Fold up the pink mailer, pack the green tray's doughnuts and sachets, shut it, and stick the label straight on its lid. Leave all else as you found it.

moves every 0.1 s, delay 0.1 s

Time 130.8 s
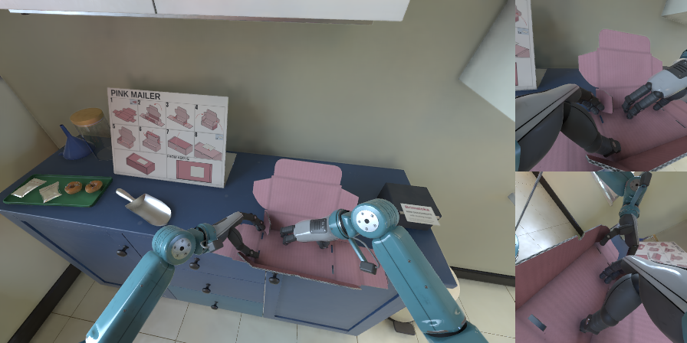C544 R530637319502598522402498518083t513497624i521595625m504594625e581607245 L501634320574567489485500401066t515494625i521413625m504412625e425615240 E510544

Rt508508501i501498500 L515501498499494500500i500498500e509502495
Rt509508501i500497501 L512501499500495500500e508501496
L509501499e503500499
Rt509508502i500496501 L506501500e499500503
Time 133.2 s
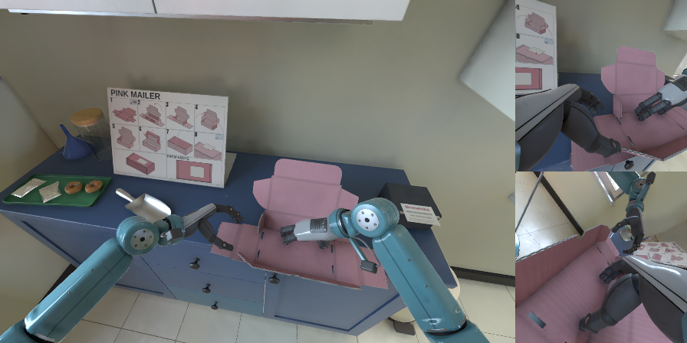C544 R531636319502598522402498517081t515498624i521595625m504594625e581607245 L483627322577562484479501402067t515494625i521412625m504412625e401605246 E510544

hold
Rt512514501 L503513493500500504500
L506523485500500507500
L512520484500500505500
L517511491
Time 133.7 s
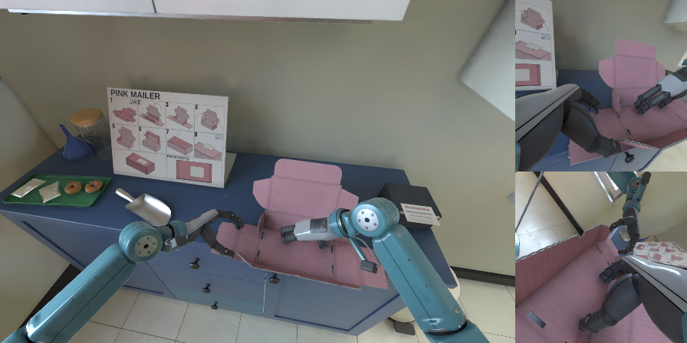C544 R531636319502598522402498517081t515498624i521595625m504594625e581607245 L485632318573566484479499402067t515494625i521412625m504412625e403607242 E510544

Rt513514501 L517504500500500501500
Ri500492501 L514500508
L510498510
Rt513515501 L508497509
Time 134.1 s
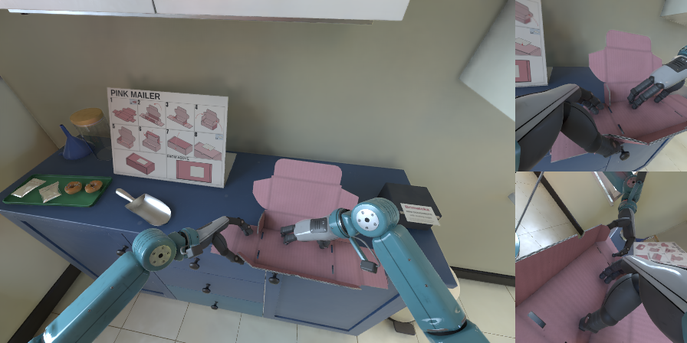C544 R531636319502598522402498517081t515498624i521595625m504594625e581607245 L491634318573567484479499402067t515495625i521412625m504412625e408610244 E510544

Ri500492502 L508497507
Rt513515502 L509497506t501499500
L510498505
Ri500492501 L510498504
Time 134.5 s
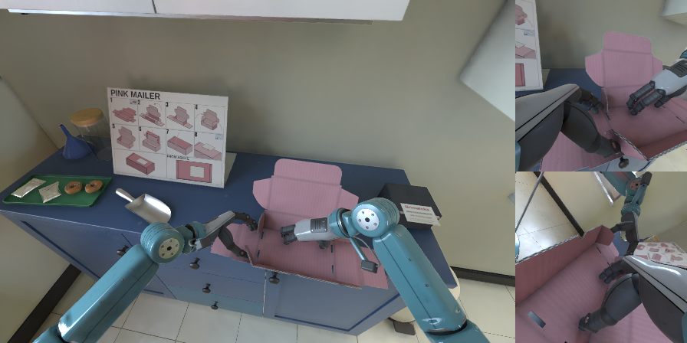C544 R531636320502598522402498517081t515499624i521594626m504594625e581607245 L494632320573567484479499402068t514495625i521412625m504412625e412611247 E510544

Rt513515501 L511499502
Ri500492500 L510499501t502498499
L507500501
Rt512516500 Lt503498500
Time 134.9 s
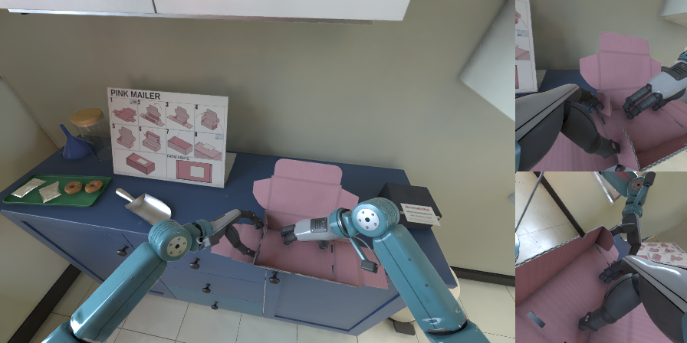C544 R531636320502598522402498517081t515499625i521594626m504594625e581607245 L498631321573567484479500402067t513494624i521413625m504412625e414612248 E510544

Lt503499500i500499500
hold
Lt503499500
Lt503499501i500500501m500501500
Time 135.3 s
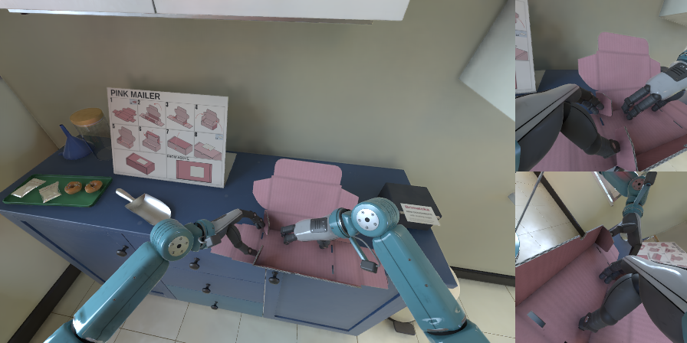C544 R531636320502598522402498517081t515499624i521594625m504594625e581607245 L498631321573567484479500402066t514494624i521412625m504412625e415612248 E510544

L504502500500498500500t503505501i500494500m500495500
L509504499500497500500t503507501i500493500
L514504497500495500500t502507500i500493499
L516503496500494500500t502505500
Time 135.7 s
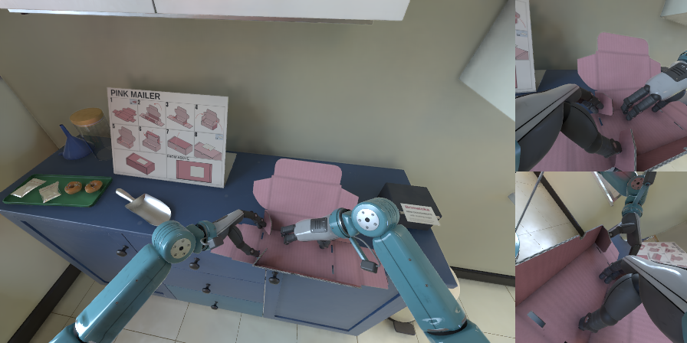C544 R531636320502598522402498517081t515499624i521594625m504594625e581607245 L501632320573567487483500401077t516499625i521407626m504408625e418613245 E510544

Rt512517501 L516502496500494500500
L513503498499494500500
L510503499499496500500t499495500i500504501m500502500
L507501499t499485501i500510501m500505500e506501498
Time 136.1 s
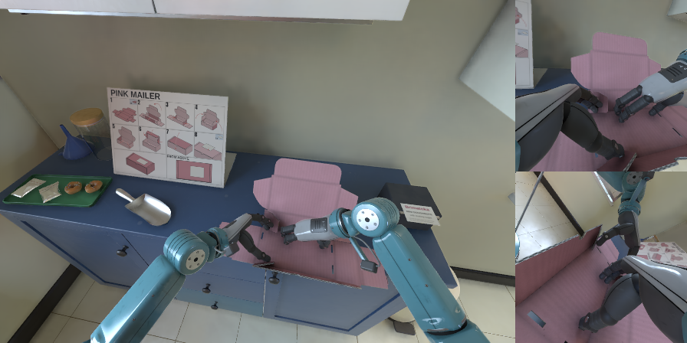C544 R531636320502598522402498517081t515499624i521594625m504594625e581607245 L506632319574566493491499400079t517501625i521405625m504408625e426615240 E510544

L505501500t499477500i500516501m500508500e500500501
Lt500482499i500512500m500505500e499500502
Lt499495499i500503500m500501500
Lt499507500i500495500m500497500
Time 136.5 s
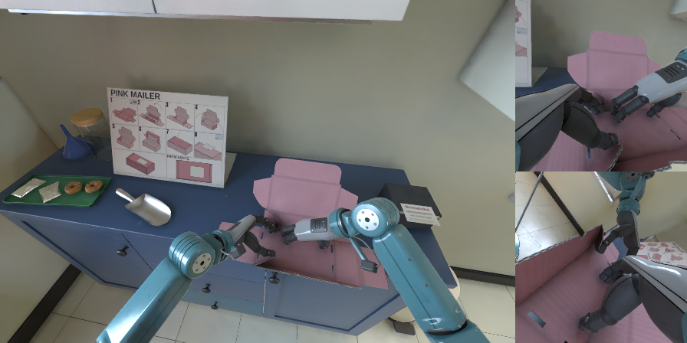C544 R531636320502598522402498518080t515499624i521594625m504594625e581607245 L508632318574567493491499400046t516479625i521420626m504415625e426615241 E510544

Lt499512501i500493500m500496500
Lt499511500i500494500m500495500
Lt500509500i500495500
Rt511517501 Lt500507499m500497500
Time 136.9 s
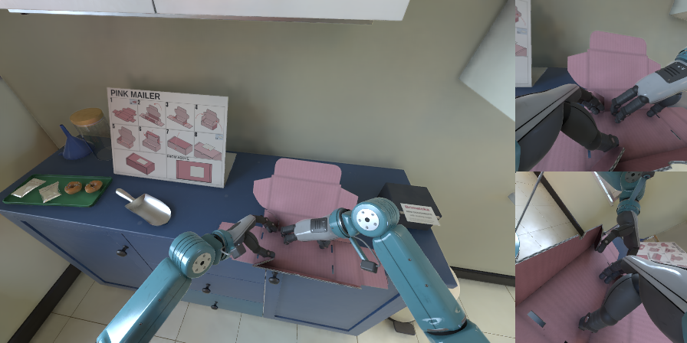C544 R531636320502598522402498518080t515499624i521594625m504594625e581607245 L508632318574567493491499400063t515490625i521413626m504411625e426615241 E510544

Lt500506499i500497499
Lt500505500i500497499m500498500
hold
Lt500503500
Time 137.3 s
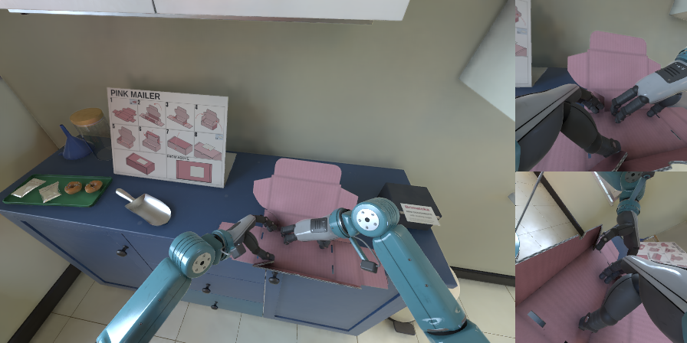C544 R531636320502598522402498518080t515499624i521594625m504594625e581607245 L508632318574567493491499400071t515495625i521410625m504409625e426615241 E510544

hold
L500501501
L486499505500504500500i500499500
L463497510500511500500
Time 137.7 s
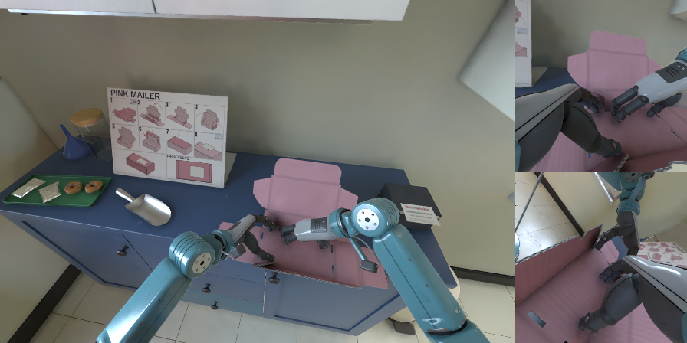C544 R531636320502598522402498518080t515499624i521594625m504594625e581607245 L507632318574566492490499400072t515496625i521409625m504409625e423615242 E510544

L447492512500511498500m500499500
L444486510499505494500t500501500i500499500
L460487505498501494500t500502500i500499500
Ri500493500 L482493503i500499500
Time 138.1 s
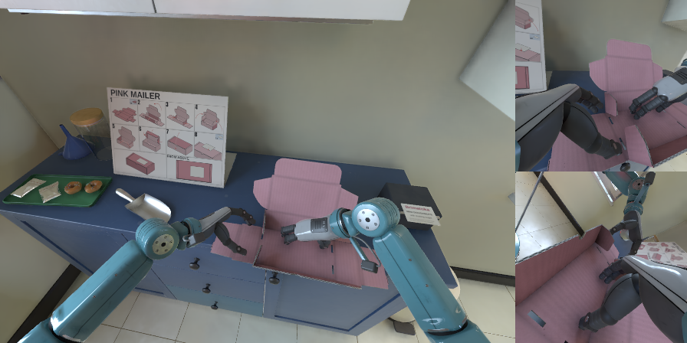C544 R531636320502598522402498518080t515499624i521594625m504594625e581607245 L486628322576563484480500402074t515497625i521408625m504408625e401605247 E510544

Rt511516501
L501501501
Ri500494501
hold
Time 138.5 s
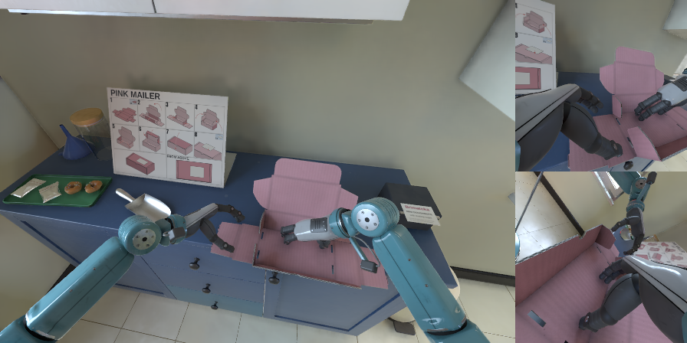C544 R531636320503598522402499518080t515499624i521593625m504594625e581607245 L484627322577562484479500402076t515499625i521408625m504408625e400605247 E510544

hold
Ri500495501 Lt500502500i500497500m500498500
Lt500506500i500493500m500495500
Lt500510499i500491500m500490500
Lt500511498i500492499m500489500
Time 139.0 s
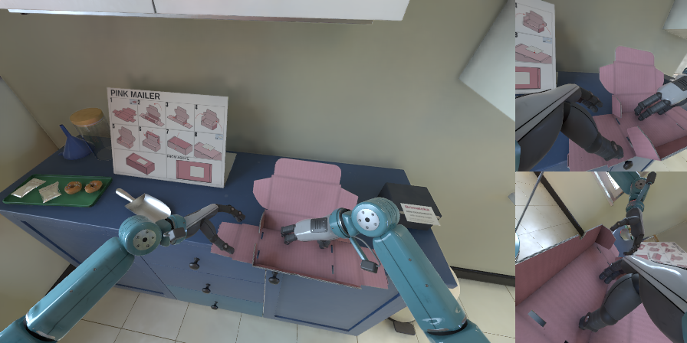C544 R531636320502598522402498518079t515499624i521593625m504594625e581607245 L484627322577562484479500402088t515505624i521401625m504402625e400605247 E510544

Li500494499m500491500
Rt511515501i500496501 Lt500504499i500496499
hold
hold
hold
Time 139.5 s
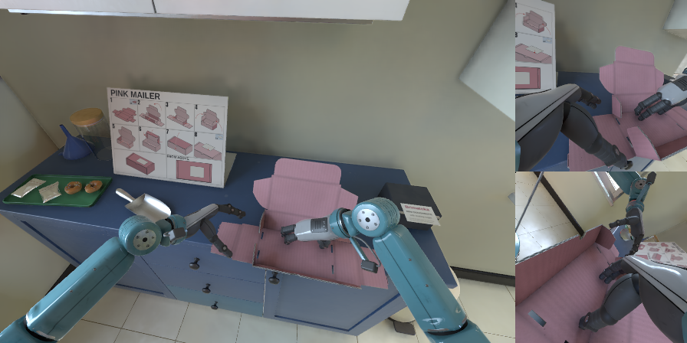C544 R531636320502598522402498517079t515500624i521593626m504594625e581607245 L484627322577562484479500402096t515512623i521394624m504394625e400605247 E510544

Rt511514501i501497500
L500501500501501500500
L500502499503503501500e501501497
Rt510514501 L501502497506504502500
L501502495508505503500e503503492
Rt510513501 L501503493510507504500e505504489
